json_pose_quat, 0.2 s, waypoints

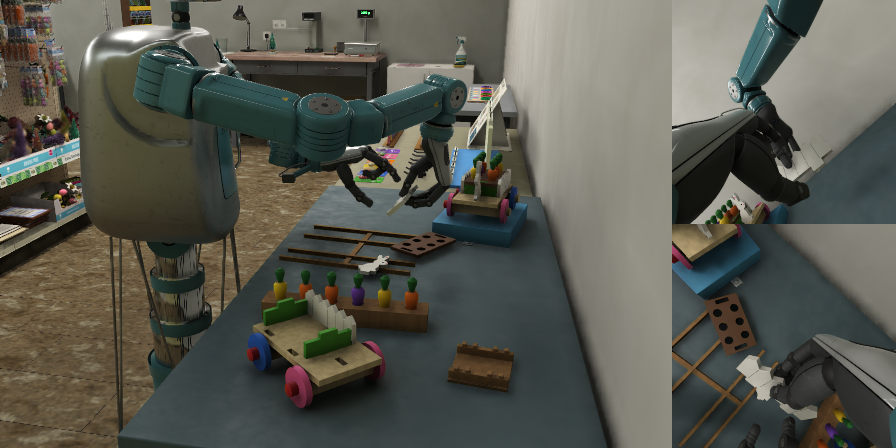R 515 -163 1019, -66 26 -71, 64 -30 -71, 3, tips 15 37 124, 23 55 125, 6 55 125. L 458 -163 1035, 67 -24 -70, -66 25 -71, 43, tips 15 -7 124, 15 -86 126, 6 -43 74. Base. Camera 285 -1472 1403, 6 95 -32, 100 -6 0
{"right": {"position": [0.515, -0.163, 1.019], "rotation": [0.311, -0.774, -0.505, 0.223], "gripper": 0.003, "thumb": [0.015, 0.037, 0.124], "index": [0.023, 0.055, 0.125], "middle": [0.006, 0.055, 0.125]}, "left": {"position": [0.458, -0.163, 1.035], "rotation": [0.222, -0.528, 0.757, -0.314], "gripper": 0.043, "thumb": [0.015, -0.007, 0.124], "index": [0.015, -0.086, 0.126], "middle": [0.006, -0.043, 0.074]}, "base": [0.000, 0.000, 0.000]}

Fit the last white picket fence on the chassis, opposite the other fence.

{"right": {"position": [0.478, -0.250, 1.032], "rotation": [0.272, -0.750, -0.570, 0.194], "gripper": 0.000, "thumb": [0.017, 0.050, 0.120], "index": [0.023, 0.049, 0.123], "middle": [0.006, 0.050, 0.123]}, "left": {"position": [0.452, -0.161, 1.041], "rotation": [0.223, -0.528, 0.757, -0.314], "thumb": [0.015, -0.008, 0.124]}}
